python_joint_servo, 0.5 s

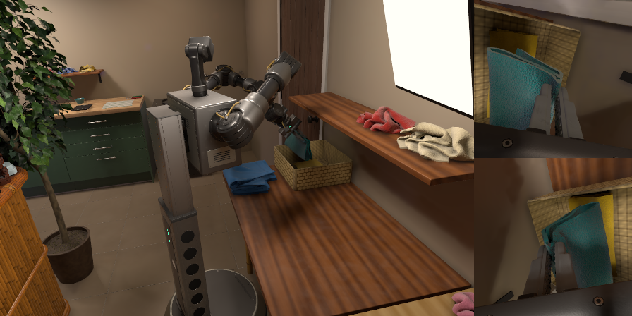R joints 121 -17 -126 106 -73 -14 138, 559 -32 281, 68 -22 -70, -66 21 -72, 7. L joints 106 37 -113 112 -46 -30 50, 639 185 281, 68 -22 -70, 67 -21 71, 7. Torso joints 796. Base. Camera -390 -1187 822, 41 82 -40, 88 -47 -6
right.servo_j([2.114, -0.292, -2.199, 1.856, -1.280, -0.242, 2.405])
right.gripper.move(0.007)
left.servo_j([1.852, 0.647, -1.971, 1.960, -0.796, -0.525, 0.876])
left.gripper.move(0.007)
torso.move(0.796)
base.move(0.000, 0.000, 0.000)

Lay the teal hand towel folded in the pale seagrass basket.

right.servo_j([1.892, -0.293, -2.353, 1.585, -1.287, -0.507, 2.265])
right.gripper.move(0.006)
left.servo_j([1.639, 0.592, -1.991, 1.706, -0.380, -0.631, 0.523])
left.gripper.move(0.005)
